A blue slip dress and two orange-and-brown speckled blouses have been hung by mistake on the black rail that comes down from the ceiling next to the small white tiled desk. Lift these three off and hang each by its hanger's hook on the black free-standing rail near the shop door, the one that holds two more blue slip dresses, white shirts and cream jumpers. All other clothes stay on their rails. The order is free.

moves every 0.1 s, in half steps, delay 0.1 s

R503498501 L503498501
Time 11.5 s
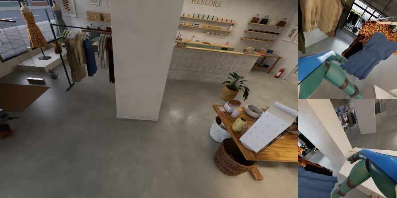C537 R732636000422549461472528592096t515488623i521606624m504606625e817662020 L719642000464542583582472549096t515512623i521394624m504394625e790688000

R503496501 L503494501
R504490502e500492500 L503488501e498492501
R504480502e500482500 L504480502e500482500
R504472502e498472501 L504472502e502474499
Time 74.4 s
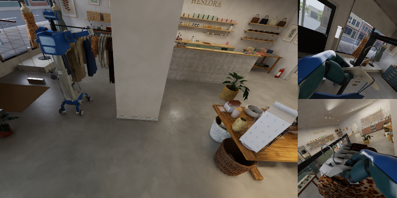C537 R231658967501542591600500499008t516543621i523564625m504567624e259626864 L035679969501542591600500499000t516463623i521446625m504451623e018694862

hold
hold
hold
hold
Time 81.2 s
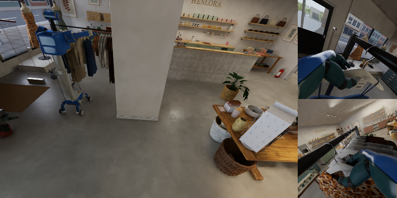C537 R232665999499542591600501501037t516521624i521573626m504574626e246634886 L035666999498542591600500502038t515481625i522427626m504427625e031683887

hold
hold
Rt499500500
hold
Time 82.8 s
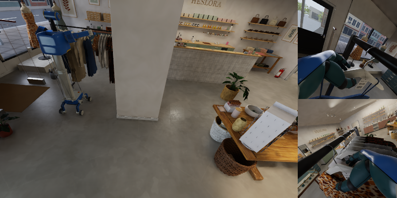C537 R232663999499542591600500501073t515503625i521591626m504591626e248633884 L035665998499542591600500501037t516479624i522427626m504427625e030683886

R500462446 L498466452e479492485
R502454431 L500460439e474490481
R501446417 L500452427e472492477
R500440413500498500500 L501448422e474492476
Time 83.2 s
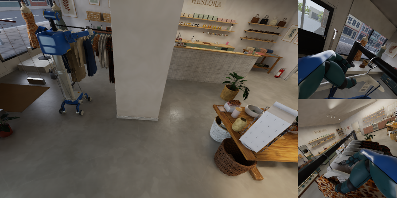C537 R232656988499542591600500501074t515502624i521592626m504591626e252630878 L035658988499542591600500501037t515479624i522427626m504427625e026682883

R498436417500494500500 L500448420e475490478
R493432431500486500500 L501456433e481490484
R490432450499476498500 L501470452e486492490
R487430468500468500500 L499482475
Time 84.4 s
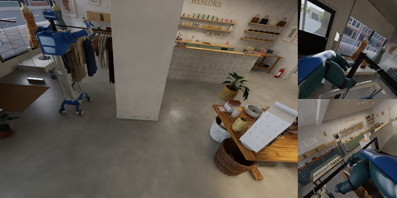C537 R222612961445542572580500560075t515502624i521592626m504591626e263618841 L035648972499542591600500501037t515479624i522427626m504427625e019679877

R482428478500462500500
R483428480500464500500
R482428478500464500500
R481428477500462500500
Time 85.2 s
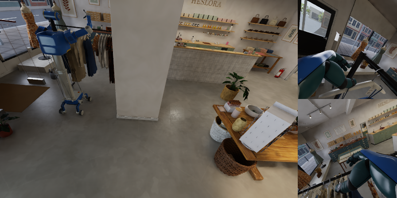C537 R214584952417543536540501592075t515502624i521592626m504591626e261614846 L035648972499542591600500501037t515479624i522427626m504427625e019679877

R477428479500462500500
R478430480500464500500
R478434480500466500500
R481444481500472500500
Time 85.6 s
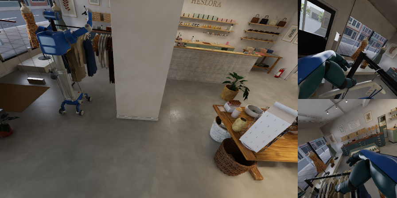C537 R209568947410543510511500599075t515502624i521592626m504591626e254608860 L035648972499542591600500501037t515479624i522427626m504427625e019679877

R486458485500480500500
R491474489501488502500
hold
hold
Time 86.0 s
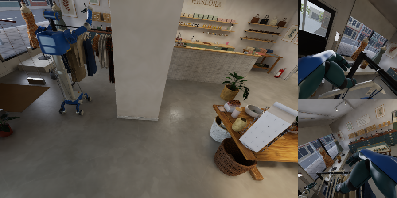C537 R207562945409542501501500600075t515502624i521592626m504591626e250606865 L035648972499542591600500501037t515479624i522427626m504427625e019679877

hold
hold
hold
hold
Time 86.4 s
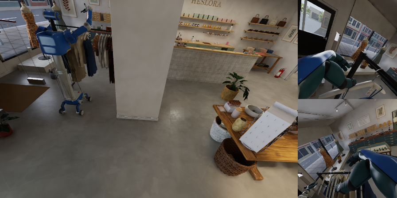C537 R207562945409542501501500600075t515502624i521592626m504591626e250606865 L035648972499542591600500501037t515479624i522427626m504427625e019679877

hold
L499498498
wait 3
B499500500
B496499499
B491498498
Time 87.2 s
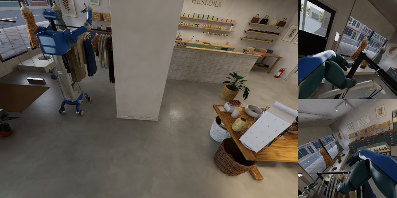C537 R207562945409542501501500600075t515502624i521592626m504591626e250606865 L035648972499542591600500501037t515479624i522427626m504427625e019679877

B487496498
B483495497
B478494496
B473493495
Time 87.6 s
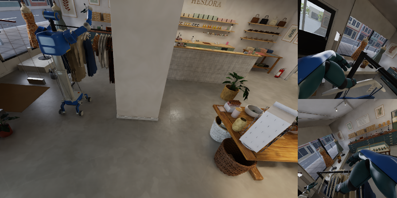C537 R209563940409542502502500600075t515502624i521592626m504591626e252606859 L037648968500542591600500500037t515479624i522427626m504427625e021679873

B469491494
B465491493
B461490492
B457489491
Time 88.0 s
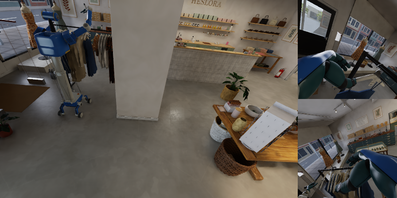C537 R216562923409542504504500600075t515502624i521592626m504591626e257606838 L044648954502542591600500498037t515479624i522427626m504427625e027679857

B454487491
B450487491
B447486490
B444485489
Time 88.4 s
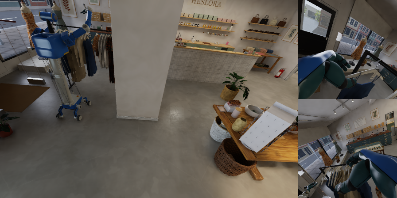C537 R224563900409542506507500600075t515502624i521592626m504591626e263606813 L054648936504542591600500495037t515479624i522427626m504427625e034679839

B441484488
B439484488
B436483487
B433482487
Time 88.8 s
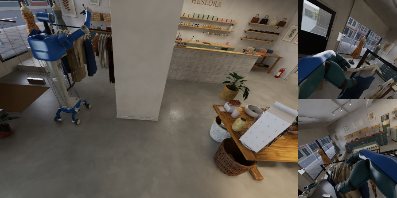C537 R234562870410542509511500599075t515502624i521592626m504591626e270606782 L065648912508542590600500491037t515479624i522427626m504427625e042679816

B431482487
B430482486
B430482486
B429481486
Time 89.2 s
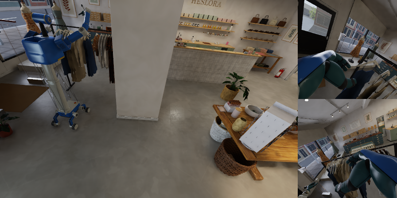C537 R243563840410542513514500599075t515502624i521592626m504591626e275606755 L075648888511542590599500488037t515479624i522427626m504427625e048679796

B427481486
B427481486
B428481486
B427481486
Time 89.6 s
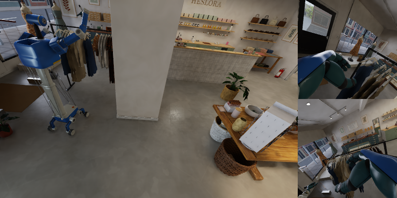C537 R253562799411542517519500598075t515502624i521592626m504591626e281606708 L088648855515542589599500483037t515479624i522427626m504427625e057679761

B428481486
B429482486
B430482486
B432482486
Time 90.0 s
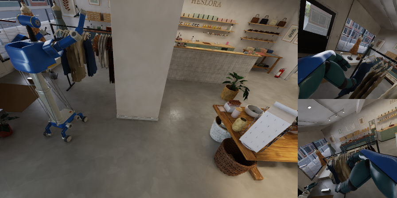C537 R260562762412542521523500597075t515502624i521592626m504591626e284606670 L098648825519542589598501479037t515479624i522427626m504427625e062679733

B433482487
B435483488
B437484488
B439484488
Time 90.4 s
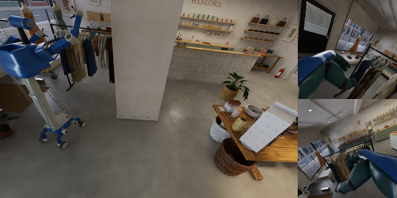C537 R265562728412542524527500596075t515502624i521592626m504591626e286606636 L105648798522542588597501475037t515479624i522427626m504427625e066679707

B442484488
B445485489
B449487490
B451487490
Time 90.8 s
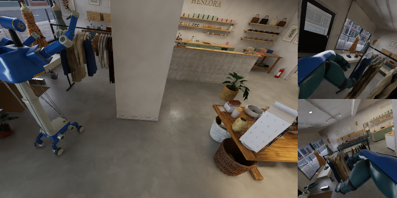C537 R268562702413542527530500595075t515502624i521592626m504591626e286606613 L110647776525542587596500472037t515479624i522427626m504427625e069679691

R495498503499500498500 B455488491
B459489492
B462490493
B466491494
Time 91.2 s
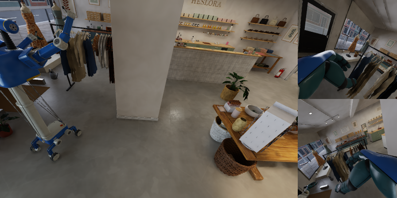C537 R270562678414542529532500595075t515502624i521592626m504591626e285605589 L115647757527542587595501469037t515479624i522427626m504427625e070679672

R494498501 B471492494
B476493495
B480495496
B484496497
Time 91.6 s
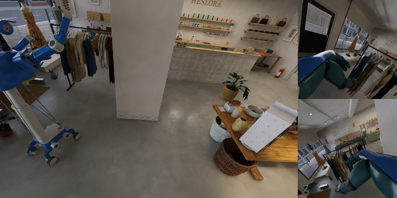C537 R271562662415542531534500594075t515502624i521592626m504591626e285606574 L117647744529542586595501468037t515479624i522427626m504427625e071679660

B488497498
B493498499
hold
B501497498
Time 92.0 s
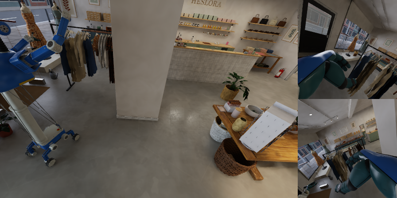C537 R271562656415542531535500594075t515502624i521592626m504591626e284606567 L118647739530542586594501467037t515479624i522427626m504427625e071679655

B502493496
B503489495
B504485492
B505480489
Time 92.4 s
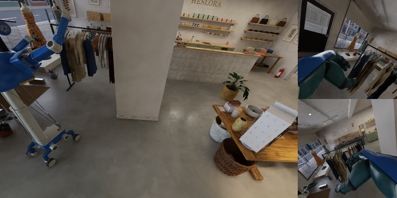C537 R274562656416543532536500593075t515502624i521592626m504591626e289606564 L122648740531542585594500466037t515479624i522427626m504427625e078679656

B506476488
B507472485
B508469483
B509465481
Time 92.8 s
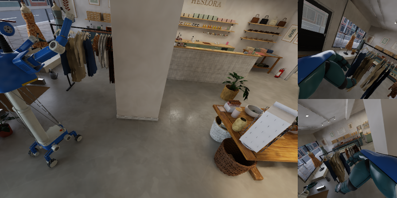C537 R290562648417543536540500592075t515502624i521592626m504591626e302606557 L142648739534542584592500462037t515479624i522427626m504427625e095679658

B509461479
B510457477
B511453475
B512450473
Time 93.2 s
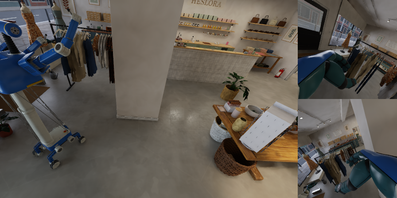C537 R311562640419543540545500589075t515502624i521592626m504591626e315606548 L168648739539542582590500457037t515479624i522427626m504427625e113679660

B512447472
B513443470
B513441468
B514439467
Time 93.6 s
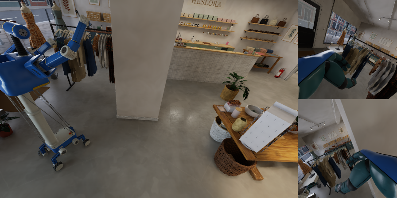C537 R341562623423543547552500585075t515502624i521592626m504591626e338606531 L207648734546542578586500449037t515479624i522427626m504427625e146679660

B515437466
B515435465
B515432464
B515430463
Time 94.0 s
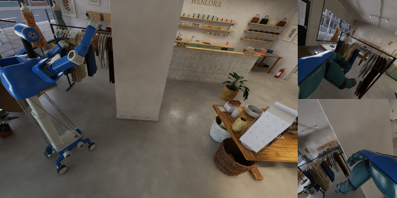C537 R376563599428543555561500579075t515502624i521592626m504591626e362606508 L254648723554542573580500441037t515479624i522427626m504427625e185679656

B516429462
B516428462
B516427461
B516426460
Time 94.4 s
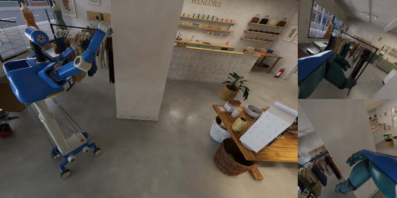C537 R415562565436543564571500571075t515502624i521592626m504591626e393606472 L309648703563542566572500431037t515479624i522427626m504427625e238679644

B516426460
B516427461
B517427461
B517427461
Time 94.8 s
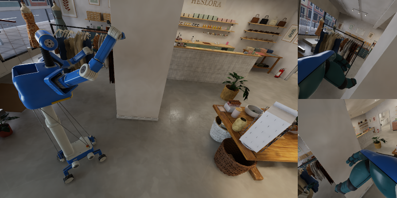C537 R444563533443543570578501563075t515502624i521592626m504591626e409606448 L354648682569542559565500424037t515479624i522427626m504427625e271679633

B516428461
B516428462
B515430463
B515432464
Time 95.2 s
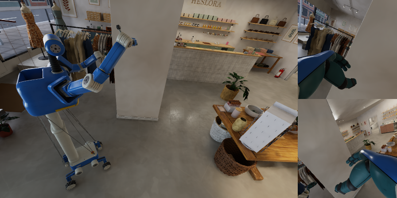C537 R474563489453543577585500552075t515502624i521592626m504591626e430606406 L405648649576542549554500416037t515479624i522427626m504427625e320679608

B515433464
B515436465
B514437466
B513440468
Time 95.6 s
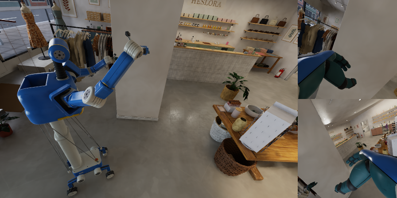C537 R495563450461542582590500543075t515502624i521592626m504591626e442606373 L443648616581542541545501410037t515479624i522427626m504427625e354679586

B513442469
B513446471
B512449473
B511452474
